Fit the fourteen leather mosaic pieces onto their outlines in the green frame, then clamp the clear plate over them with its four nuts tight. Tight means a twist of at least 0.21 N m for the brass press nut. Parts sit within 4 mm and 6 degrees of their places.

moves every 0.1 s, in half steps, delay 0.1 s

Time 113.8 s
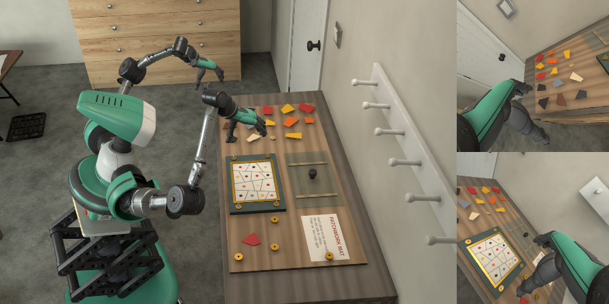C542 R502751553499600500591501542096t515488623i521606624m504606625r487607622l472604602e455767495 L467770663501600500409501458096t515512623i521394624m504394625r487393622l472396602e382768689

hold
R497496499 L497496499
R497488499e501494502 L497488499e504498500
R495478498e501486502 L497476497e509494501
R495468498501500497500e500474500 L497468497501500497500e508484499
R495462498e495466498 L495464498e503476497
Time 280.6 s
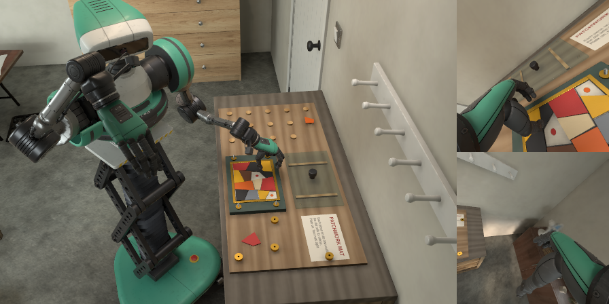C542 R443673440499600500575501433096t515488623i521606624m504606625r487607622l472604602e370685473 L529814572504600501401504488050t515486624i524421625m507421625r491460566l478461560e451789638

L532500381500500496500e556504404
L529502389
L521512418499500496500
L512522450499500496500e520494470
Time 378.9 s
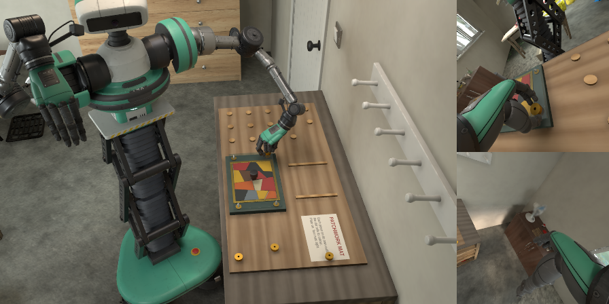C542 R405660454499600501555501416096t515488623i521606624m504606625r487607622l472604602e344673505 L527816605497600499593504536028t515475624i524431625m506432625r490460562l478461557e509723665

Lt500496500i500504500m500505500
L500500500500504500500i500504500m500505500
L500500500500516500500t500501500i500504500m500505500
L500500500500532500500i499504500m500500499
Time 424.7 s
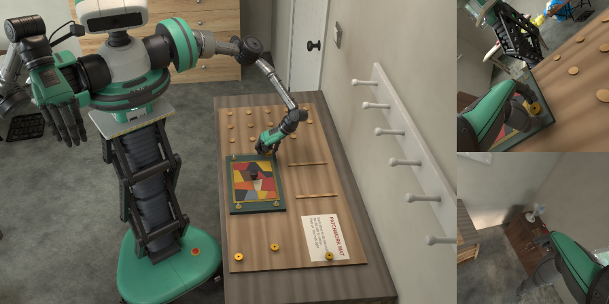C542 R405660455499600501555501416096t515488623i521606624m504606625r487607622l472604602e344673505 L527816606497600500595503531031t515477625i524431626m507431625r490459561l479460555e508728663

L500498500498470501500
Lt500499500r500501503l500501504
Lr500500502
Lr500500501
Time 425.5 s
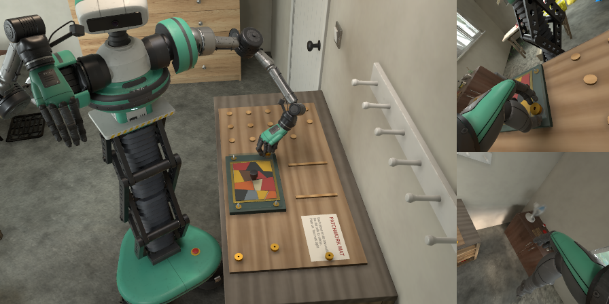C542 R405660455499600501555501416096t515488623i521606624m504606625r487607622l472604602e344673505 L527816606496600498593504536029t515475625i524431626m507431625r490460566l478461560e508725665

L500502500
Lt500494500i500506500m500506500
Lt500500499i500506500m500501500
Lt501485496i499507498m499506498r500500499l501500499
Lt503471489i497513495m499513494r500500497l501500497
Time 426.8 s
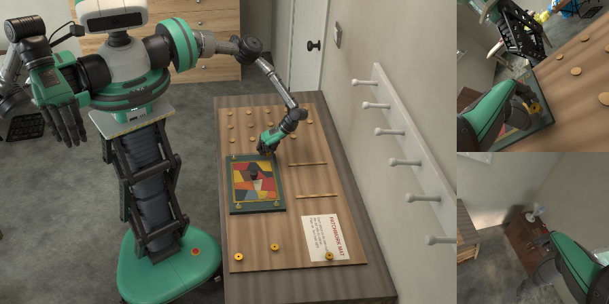C542 R405660454499600501555501416096t515488623i521606624m504606625r487607622l472604602e344673505 L527817605496600499600504503016t518470624i525437625m505439625r490460559l479460553e508732660

L499498503500536500500
L499498503500532500500t499464484r499499499l500499499
L499498503502522499500
hold
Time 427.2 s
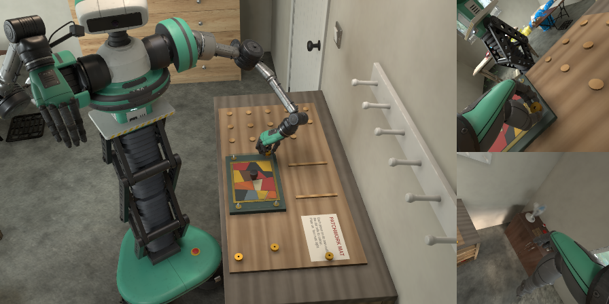C542 R405660454499600501555501416096t515488623i521606624m504606625r487607622l472604602e344673505 L527817605497600500598503482016t519469624i525437625m506439625r490458557l479460552e509734657

Li495520492r500499499l500499499
hold
L500498504501502502500
L500498504501512502500t497464483r500499499
L500498504500522500500
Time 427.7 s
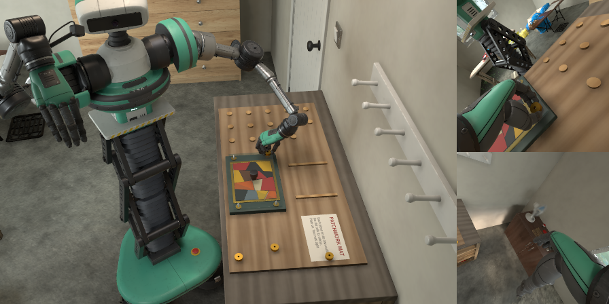C542 R405660454499600501555501416096t515488623i521606624m504606625r487607622l472604602e344673505 L527817605496600501598504478017t519469624i524437625m506439625r490457556l478459551e509735656

L500498504500528500500
L500498504500528500500
L500498504500518500500
L500498504500508500500t496465483
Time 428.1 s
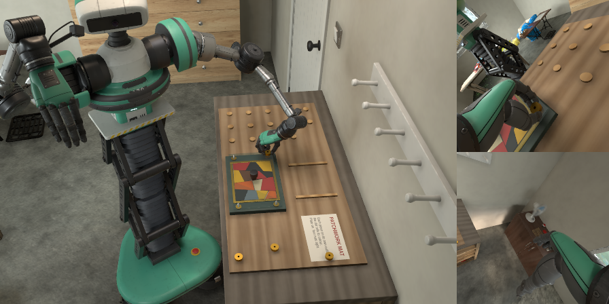C542 R405660454499600501555501416096t515488623i521606624m504606625r487607622l472604602e344673505 L527817605497600501593504462017t518469624i524437625m506439625r490457556l478459551e509736654

hold
hold
L500498504500510500500
L500498504500520500500
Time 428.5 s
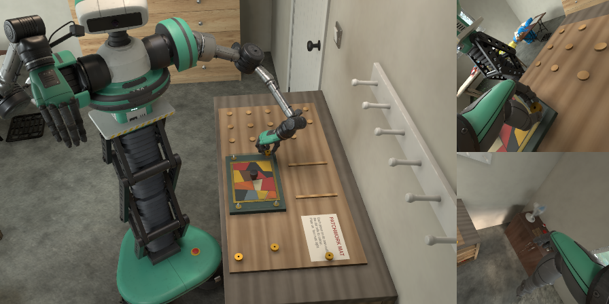C542 R405660454499600501555501416096t515488623i521606624m504606625r487607622l472604602e344673505 L527817605497600501591504460017t518470624i524437625m506439625r490457556l478459551e509736654

L500498504500526500500
L500498504500524500500t495464483
L500498504502516499500
hold
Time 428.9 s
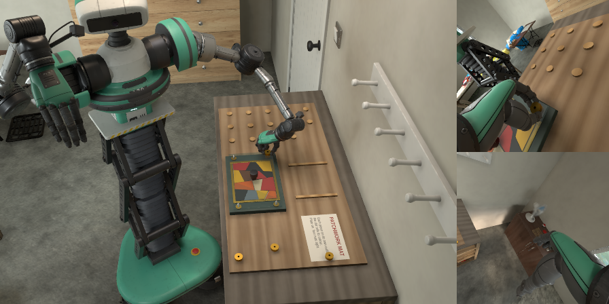C542 R405660454499600501555501416096t515488623i521606624m504606625r487607622l472604602e344673505 L527817605497600502585503447017t517470624i524437625m506439625r490457556l478459551e509737653

hold
L501500502500500500500
hold
hold
hold
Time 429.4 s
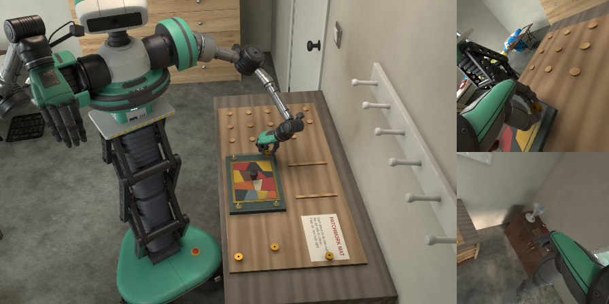C542 R405660454499600501555501416096t515488623i521606624m504606625r487607622l472604602e344673505 L527817605497600502584504447017t516470624i524436626m505438625r490457556l478459551e509737652

Lt499470488i497518494m500512495
Lt498487496i499508498m500505498
L499500503t500501500i500500499m500499500
Lt500501500i500499500
Lt499501500i499498500m500498500
Lt499501500i499498500m500498500
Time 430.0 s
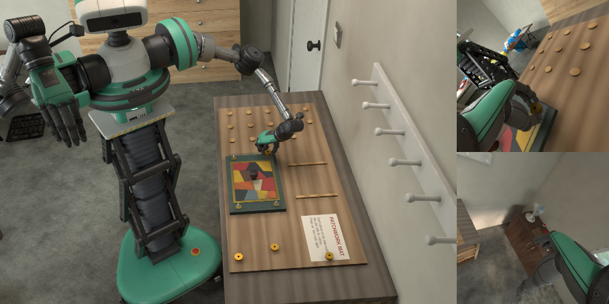C542 R405660454499600501555501416096t515488623i521606624m504606625r487607622l472604602e344673505 L527817605497600502584504446023t516473625i524434626m505435625r490457556l478459551e509737653

Lt499504500i500496500m500496500r500500501
Lt499504500m501494500r500501502l501502503
Lr500502506l500502505
Lt499500500m501498500r500501504l500501504
Lr500503504l500500505
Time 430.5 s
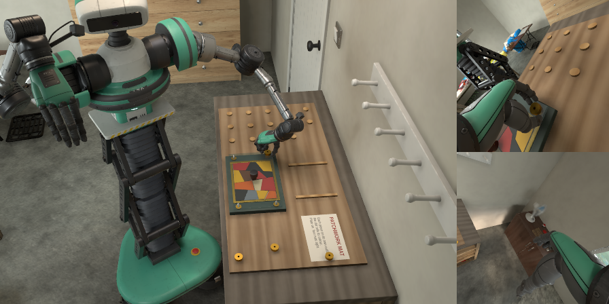C542 R405660454499600501555501416096t515488623i521606624m504606625r487607622l472604602e344673505 L527817605497600502584504446031t515477625i524431626m506430625r490459560l478461554e509737653

Lt500499500r500502504l501500504
hold
L500498500
Lr500499501l500500501
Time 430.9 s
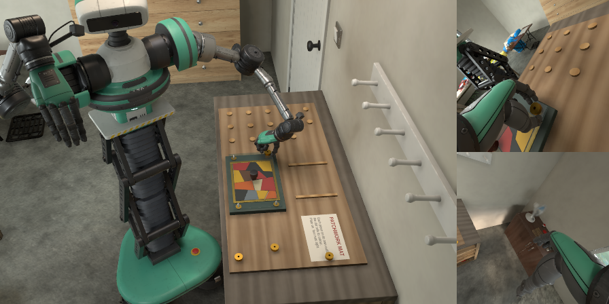C542 R405660454499600501555501416096t515488623i521606624m504606625r487607622l472604602e344673505 L527817605497600502584503446030t515476625i524431626m506430625r490460565l479461559e509737653

Lr500499501
Lr500499501
Lt500501500i500499500m500499500r500500501
L501492502t500502500i500498500m500498500
L501482502
L501464502
L499450496500498500500
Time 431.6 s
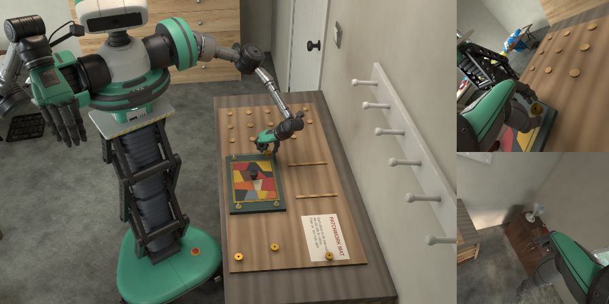C542 R405660454499600501555501416096t515488623i521606624m504606625r487607622l472604602e344673505 L527813606497600502584503446034t515477625i524429626m506428625r490460566l479461560e509735654

L491450467500478500500
L482462429500454500500
L475480400500436500500
L472494388499430498500
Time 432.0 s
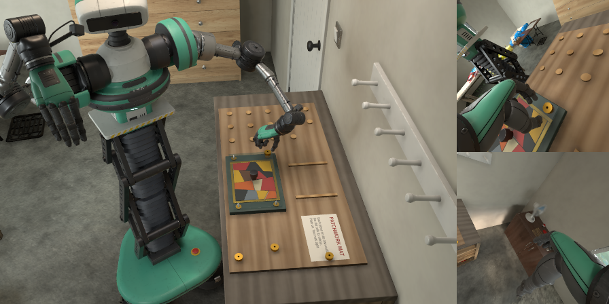C542 R405660455499600501555501416096t515488623i521606624m504606625r487607622l472604602e344673505 L524805593497600501596503471034t515478625i524429626m506428625r490460566l479461560e510736651

L471500385499426498500
L471500385499426498500
L471500385499424498500
L471500385497424499500
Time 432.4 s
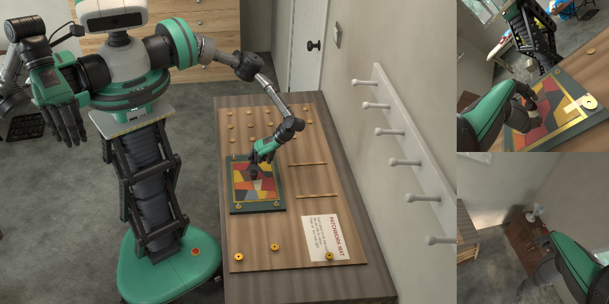C542 R405660454499600501555501416096t515488623i521606624m504606625r487607622l472604602e344673505 L517805570497600501597503523034t515478625i524429626m506428625r490460566l479461560e508743644

L471502385497426497500
L473502384499426496500
L470502383499426498500
L471502385499424498500e487522468
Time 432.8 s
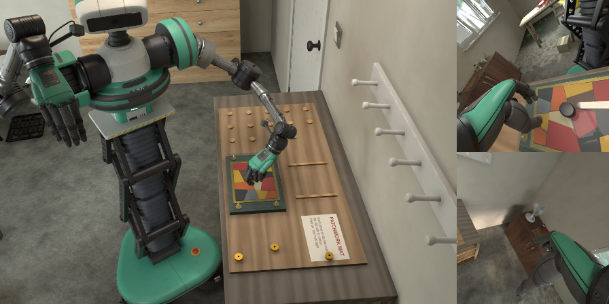C542 R405660454499600501555501416096t515488623i521606624m504606625r487607622l472604602e344673505 L512805549498600500577502564034t515478625i524429626m506428625r490460566l479461560e505749639

L471500385499424496500
L471500385499424496500
L470500383499426496500
L470500383499426496500
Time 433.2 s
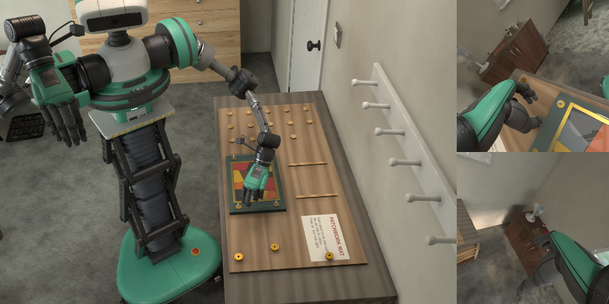C542 R405660455499600501555501416096t515488623i521606624m504606625r487607622l472604602e344673505 L505805522498600500527501596034t515478625i524429626m506428625r490460566l479461560e501754628

L472500382499426496500
L472500382499424496500
L472500382499424496500
L471502385500426496500
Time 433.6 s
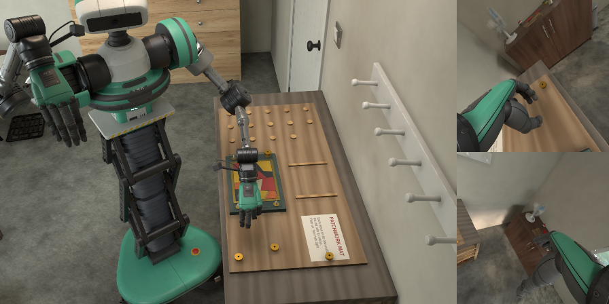C542 R405660454499600501555501416096t515488623i521606624m504606625r487607622l472604602e344673505 L500805501499600499481500598034t515478625i524429626m506428625r490460566l479461560e490760608

L474522403500438496500
L480546428500454496500
L491558462499474498500
L497550486499490498500
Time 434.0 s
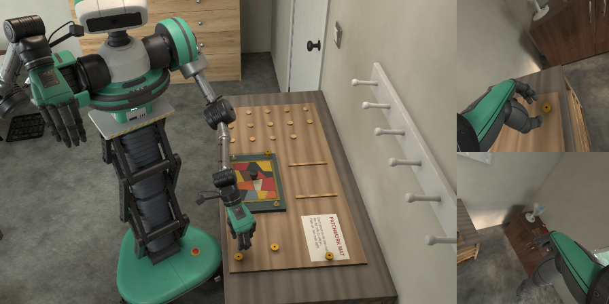C542 R405660454499600501555501416096t515488623i521606624m504606625r487607622l472604602e344673505 L494811483499600500445499583034t515478625i524429626m506428625r490460566l479461560e477757589

L503538501
L501522502
L501512502
hold
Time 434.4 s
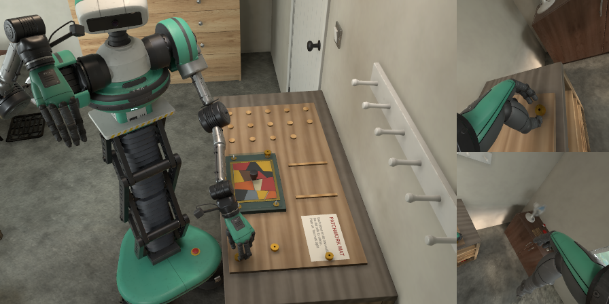C542 R405660455499600501555501416096t515488623i521606624m504606625r487607622l472604602e344673505 L495818483500600500443500582034t515478625i524429626m506428625r490460566l479461560e475758588

hold
hold
hold
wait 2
L503506501
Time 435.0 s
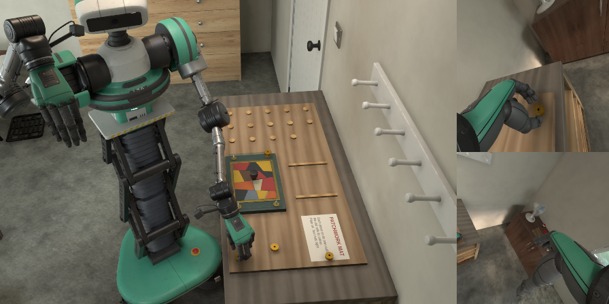C542 R405660454499600501555501416096t515488623i521606624m504606625r487607622l472604602e344673505 L495818483500600500443500582034t515478625i524429626m506428625r490460566l479461560e475758588

L504514500
L504520500502500499500
L502522499
L500518500
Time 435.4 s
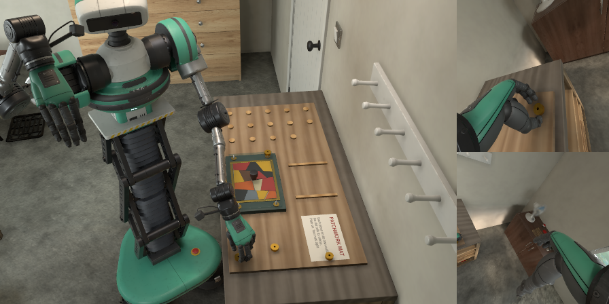C542 R405660454499600501555501416096t515488623i521606624m504606625r487607622l472604602e344673505 L495822483500600500443500582034t515478625i524429626m506428625r490460566l479461560e474757587

L500512500
hold
hold
hold
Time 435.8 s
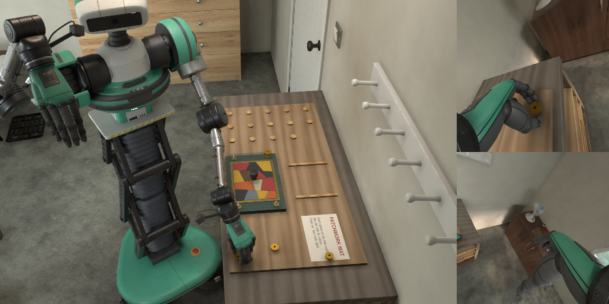C542 R405660454499600501555501416096t515488623i521606624m504606625r487607622l472604602e344673505 L495823483500600500443500582034t515478625i524429626m506428625r490460566l479461560e474757586

hold
Lt500496500i500504500m500502500
Lt500494500i500506500m500505500
Lt500494500i500507500
Lt500495500i499507500m500505500
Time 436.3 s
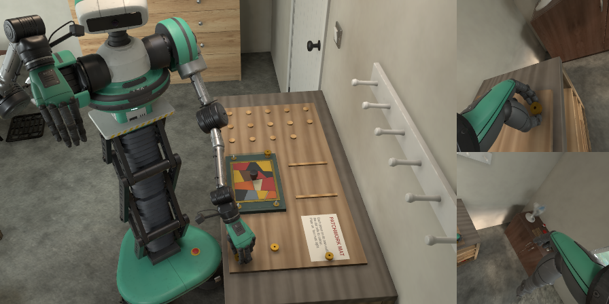C542 R405660454499600501555501416096t515488623i521606624m504606625r487607622l472604602e344673505 L495823483500600500443500582024t515473625i524434626m506432625r490460566l479461560e474757586

Lt500498500i499502500m500505500
Lt500500499m500505500
Li500501499m500505500
Lt501494499i500506499m500501500
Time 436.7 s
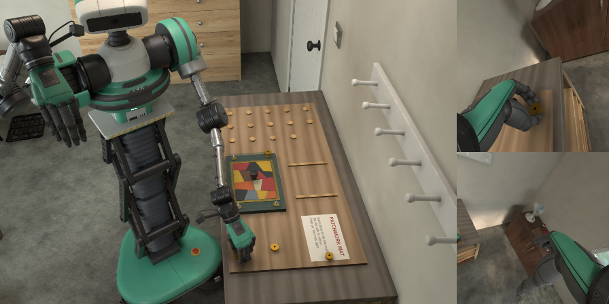C542 R405660454499600501555501416096t515488623i521606624m504606625r487607622l472604602e344673505 L495823483500600500443500582022t515474624i524436626m506438626r490460566l479461560e474757586

Lt501487497i500507498m500502498r500499498l500500498
Lt501484496i499508498m500503498r500500497l501500497
Lm500504498r500500497
Lt503486497i498509498r500500497l501499497
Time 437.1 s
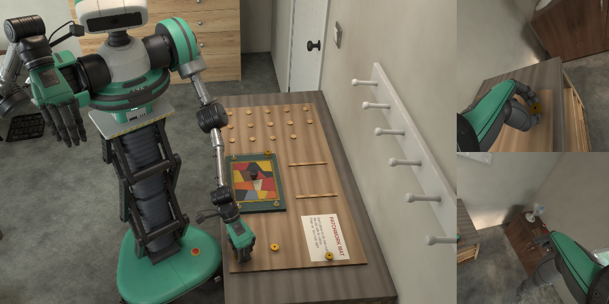C542 R405660454499600501555501416096t515488623i521606624m504606625r487607622l472604602e344673505 L495823483500600500443500582019t514471624i524436626m506437625r490460563l479461557e474757586

Li498509497r500500497
Lm499505498r500500497l500500498
Lt503486496i498510497r500500497l500500498
Ll500500498
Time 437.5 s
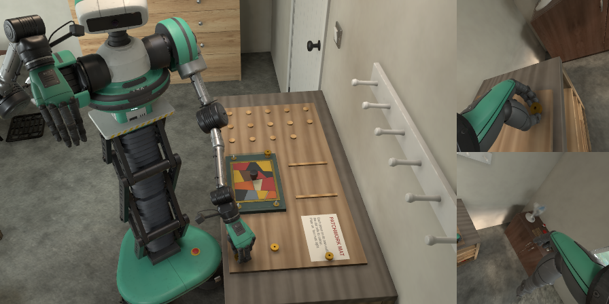C542 R405660454499600501555501416096t515488623i521606624m504606625r487607622l472604602e344673505 L495823483500600500443500582019t514471624i524436626m506437625r490460560l479460554e474757586

L500492500t503485496r500499497l500499498
L500480500l500499498
L500462500
L501446502500498500500r499499499l500499499
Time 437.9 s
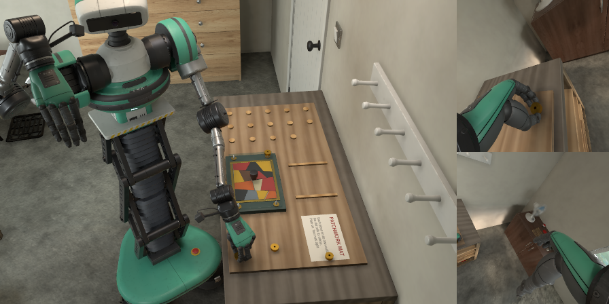C542 R405660454499600501555501416096t515488623i521606624m504606625r487607622l472604602e344673505 L495819483500600500443500582019t515471624i524436626m506437625r491459557l478459552e475757587

L500424515500492500500
L499412535500482500500
L499436574500460500500t502486496r500498499e522526556
L500472608500440500500e515536569
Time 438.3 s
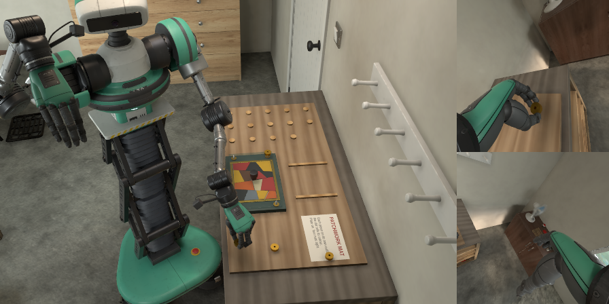C542 R405660454499600501555501416096t515488623i521606624m504606625r487607622l472604602e344673505 L495804493500600500428500569019t514471624i524436626m506437625r490457556l478458551e479760595

L498496630502428499500e500542575
L499500632502426499500
L499500632502426499500
L500502629503428501500
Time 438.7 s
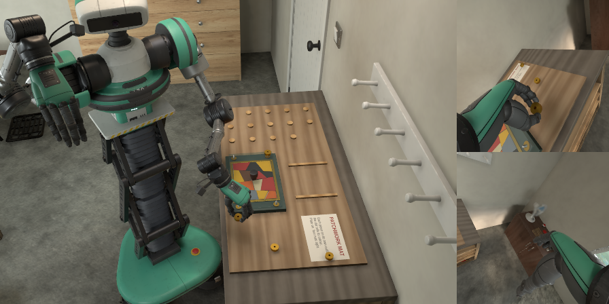C542 R405660454499600501555501417096t515488623i521606624m504606625r487607622l472604602e344673505 L496804520500600499403500525019t514471624i524436626m506438625r490457556l478458551e477769610

L499508617503434501500
L500518597502446499500
L499528561504466499500
L500534528504484499500
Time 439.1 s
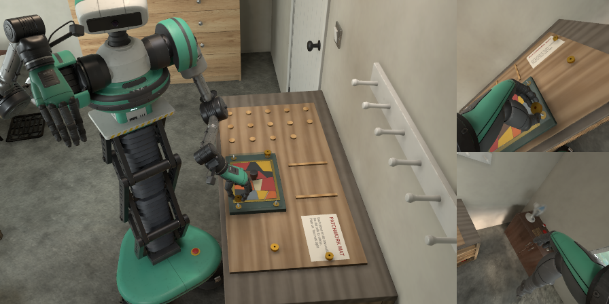C542 R405660455499600501555501416096t515488623i521606624m504606625r487607622l472604602e344673505 L496808536500600500400500493019t514471624i524436626m506438625r490457556l478458551e472773620

L500530506
L500520500
L498510501
hold
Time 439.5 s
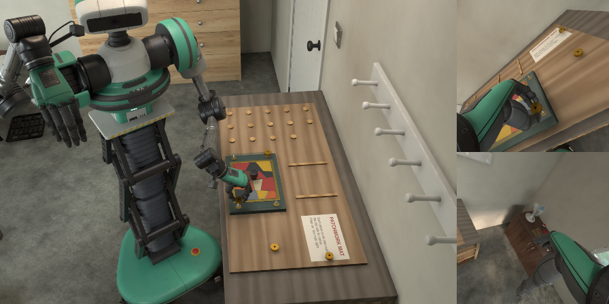C542 R405660454499600501555501416096t515488623i521606624m504606625r487607622l472604602e344673505 L496812537500600501400501492019t514471624i524436626m506438625r490457556l478458551e471774620

hold
hold
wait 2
L500500500
L501504502499500503500e506498504
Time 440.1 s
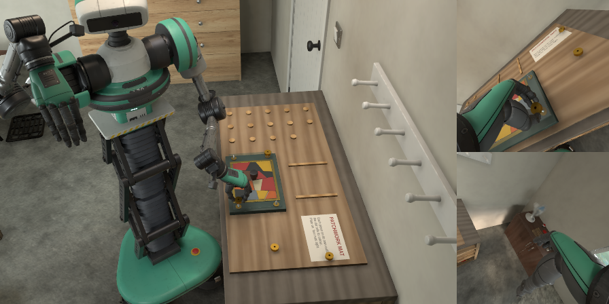C542 R405660454499600501555501416096t515488623i521606624m504606625r487607622l472604602e344673505 L496812537500600501400501492019t514471624i524436626m506438625r490457556l478458551e471774620

L501508502
L501510502498500501500i498511496
L498510501
L498510501
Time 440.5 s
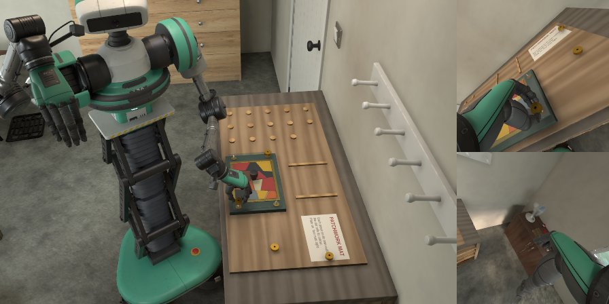C542 R405660454499600501555501416096t515488623i521606624m504606625r487607622l472604602e344673505 L496814537499600500400499492019t514471624i524436626m506438624r490457556l478458551e472774621

L500510500
L500510500
L500508500
L500498500
